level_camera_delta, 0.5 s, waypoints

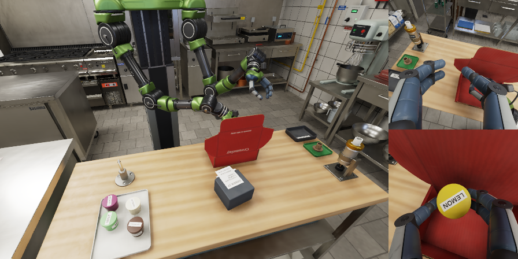R 221 554 690, 42 60 -68, -85 0 -53, 44, tips 0 -30 145, 12 30 147, -12 31 146. L 327 365 778, 32 58 -75, -92 0 -39, 30, tips 0 24 146, 12 -23 146, -12 -23 146. Base. Camera 672, -1 58 81, 100 1 0

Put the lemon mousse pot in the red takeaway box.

R515499503500498500485t500505499i500494499m500496500 L500500500500500500501t500500500i500500501m500500501 B500500500
